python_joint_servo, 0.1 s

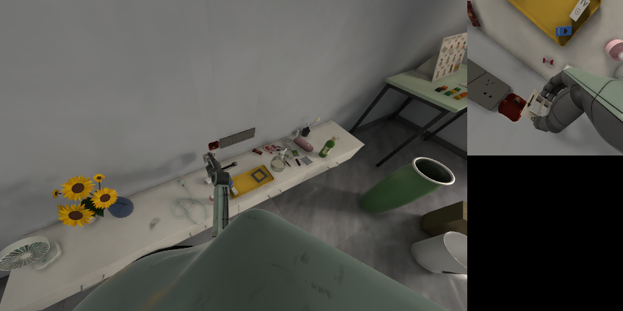R joints 57 4 100 23 -56 151, 478 -481 191, 84 -55 -2, -2 1 -100, 51, tips 19 20 149, 31 90 150, 8 91 149, -14 51 67. Torso joints 397. Base. Head -59 52. Camera 69 -65 940, 32 -53 -78, -86 -51 0
arm.servo_j([0.999, 0.065, 1.737, 0.394, -0.984, 2.644])
arm.gripper.move(0.051)
arm.move_thumb(0.019, 0.020, 0.149)
arm.move_index(0.031, 0.090, 0.150)
arm.move_middle(0.008, 0.091, 0.149)
arm.move_ring(-0.014, 0.051, 0.067)
torso.move(0.397)
base.move(0.000, 0.000, 0.000)
head.move(-1.033, 0.901)

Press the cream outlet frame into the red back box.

arm.servo_j([1.000, 0.066, 1.736, 0.395, -0.984, 2.642])
arm.gripper.move(0.036)
arm.move_thumb(0.020, 0.028, 0.148)
arm.move_index(0.030, 0.086, 0.149)
arm.move_middle(0.008, 0.088, 0.149)
head.move(-1.030, 0.901)
